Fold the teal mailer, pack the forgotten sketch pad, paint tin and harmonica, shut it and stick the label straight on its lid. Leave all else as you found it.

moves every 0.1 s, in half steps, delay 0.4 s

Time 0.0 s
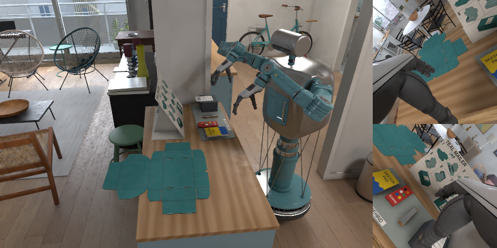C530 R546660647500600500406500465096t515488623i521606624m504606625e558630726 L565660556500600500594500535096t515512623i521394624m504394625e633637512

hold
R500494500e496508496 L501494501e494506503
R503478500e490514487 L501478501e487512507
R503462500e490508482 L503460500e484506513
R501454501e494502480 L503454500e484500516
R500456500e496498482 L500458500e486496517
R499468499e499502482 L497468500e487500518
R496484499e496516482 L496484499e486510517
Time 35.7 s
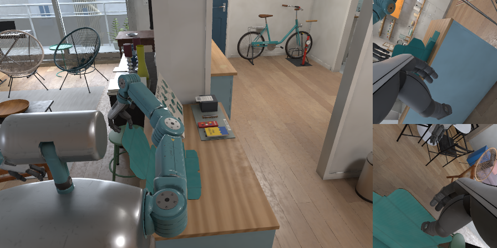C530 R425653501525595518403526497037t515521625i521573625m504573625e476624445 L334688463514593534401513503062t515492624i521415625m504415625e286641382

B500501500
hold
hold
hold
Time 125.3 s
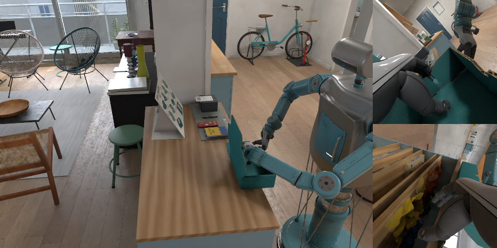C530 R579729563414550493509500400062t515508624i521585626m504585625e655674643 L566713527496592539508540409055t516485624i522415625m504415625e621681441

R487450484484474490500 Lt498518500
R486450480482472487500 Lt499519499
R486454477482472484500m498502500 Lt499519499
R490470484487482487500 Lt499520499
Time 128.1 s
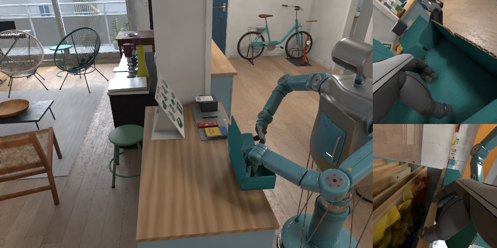C530 R577723560422554469528487405062t515508624i521585626m504585626e645663646 L563716498494600500509500400061t515492624i521417624m504415625e619670428

Lt499498501
R494502500 Li500493501
R492502500
Li500492500
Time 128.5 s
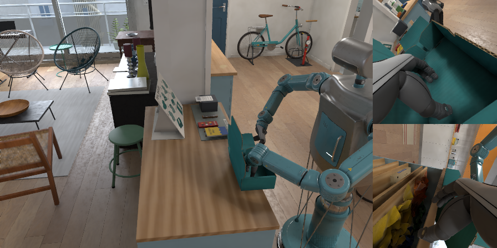C530 R577723560422554469528486405062t515508624i521585626m504585626e645663646 L563716498494600500508501400062t516493624i521418625m504415625e619670428

hold
Li500492500
Lt498499500i500491500
R496494496 L501536496494500500500
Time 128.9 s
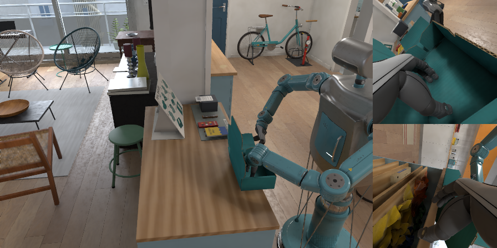C530 R576723560422554469528487405062t515508624i521585626m504585626e645663646 L563716498495600501509501400061t516492625i521418626m504415625e619670428

R497476483499498499500 Li500490500
R494460472497494497500
R492454469493488493500 Li500490499
R489456469489484489500 Lt498499499
R486460466489484486500m500501499 Lt498500499i500489499
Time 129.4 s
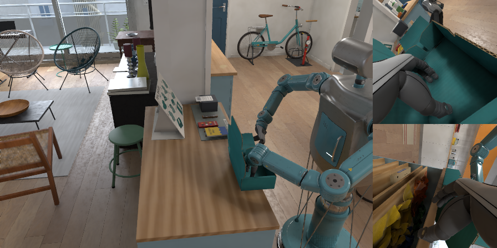C530 R576722560422554469528486405062t515508624i521585626m504585626e644662646 L563716498494600500508501400060t516491625i521417626m504415625e619670428

R482460465492488486500 L501536499
R477456475494494489500
R475454483499498493500m500503500
R473452487500498494500
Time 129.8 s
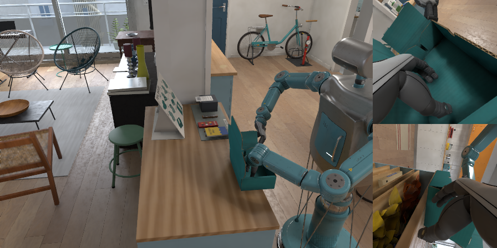C530 R575712553428556459536479409061t515508624i521585626m504584625e636656645 L563716498494600500509500400061t516491624i521416625m504415625e619670428

R470452487499500493500 Lt497500501i500489501
R467460484496502490500m500503501 Li500488501
R463472480492504483500e473492484
R455488475484508473500e469512477
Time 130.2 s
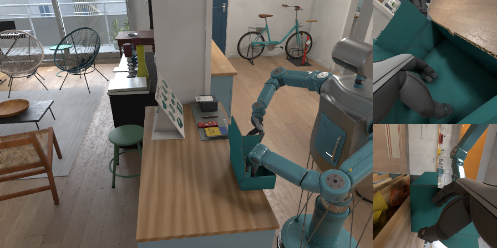C530 R571702547434560454538474411061t515508624i521585626m504584625e629648643 L563716498494600500509501400061t515491624i521416625m504415625e619670428

R452504469477512466500 Li501487499
R456516465475512463500m499500500 Lt498501500
R462526462472508463500i501504500m500499500 Li501486499
R467534462470506465500
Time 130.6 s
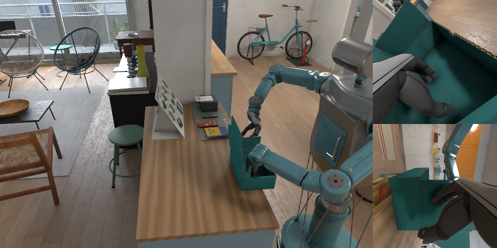C530 R565694543440564452534466412062t515508624i521584626m505586625e623646639 L563716498494600501509501400060t515491625i521416626m504415625e619671427

R473542465472504469500i501505500m500499500 Lt497502500
R480548469475498475500m500499500 Li501486499
R484546476480496483500 Li501485499
R490528487490498493500
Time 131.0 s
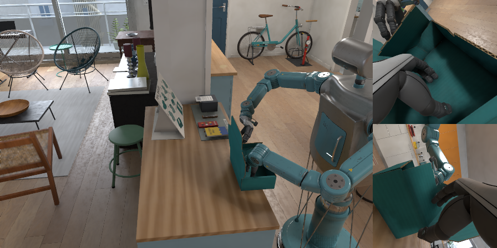C530 R557697535455568442515442420062t515508624i521583626m504587626e617656632 L563716498494600500509501400060t515491625i521416626m504415625e619670427

Ri500499500
Ri500498499
Ri499497499 Li501484498
R496512496t502502500 Lt499502499
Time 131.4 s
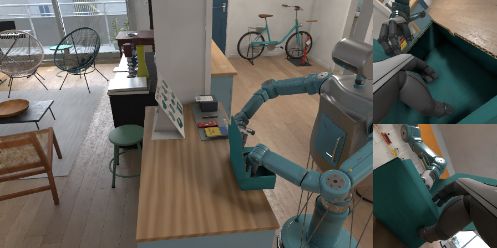C530 R555705529467563430506428431065t514507624i522588625m504586626e614665624 L563716498494600500509501400060t515491625i521416626m504415625e619670427

R496516496506502503500t502503500i499496500
R499518493521504507500i500496501 Li500494500
R501516493548508514500i500495501 Li500496500
R500514494562510520500t503503501 Lt500499501i500497500
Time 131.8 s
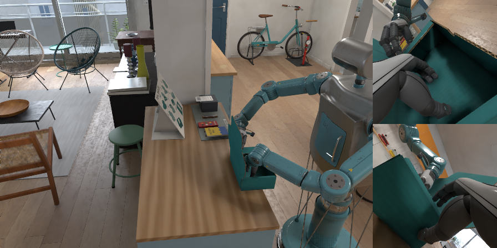C530 R555705529466563430506427431065t514507624i521588624m504586626e614665624 L563716498494600500509500400066t514493624i521409625m504415625e618670428

R499512499558506516500 Li500499500m499500501
R499516501551502508500t500499500 Li499501500
R497522506548502506500 Lt501499501i499502500
R496526510549500504500 Lt501498501i500503501
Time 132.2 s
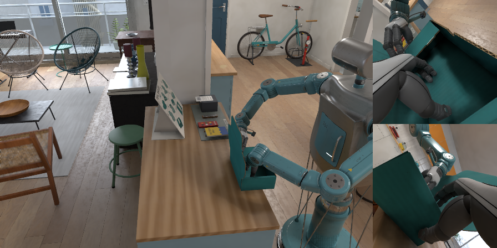C530 R555708529459575448507446416061t515509624i521585625m504586626e610654625 L563716498494600500508501400067t514493624i522407625m504414625e619671428

R494526514548500503500 Li500504501
R494520520542500503500t499500500i501500501 Lt502497500i500505501
R493508521530500501500 Lt502496500i500506501
R494498520518502501500i501499500e500462469 Li499508501
